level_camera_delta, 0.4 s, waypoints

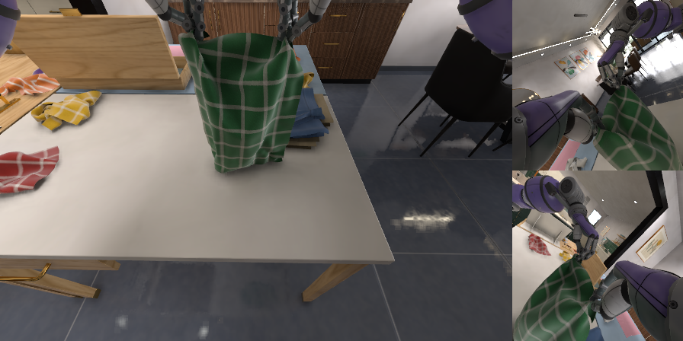R 54 107 397, -27 92 29, -78 -38 49, 0, tips 15 42 123, 21 52 126, 3 48 124, -12 47 121. L -108 108 397, 25 92 30, -76 38 -53, 0, tips 13 -60 116, 22 -53 124, 3 -55 125, -13 -51 122. Base. Head 0 50. Camera 1248, 0 77 64, 100 0 0

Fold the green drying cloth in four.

R522519474497499498500t505533482i497474487m502491495 L522519474497501502500t507488492i498517491m502509496r500500500 B500500500 E501499
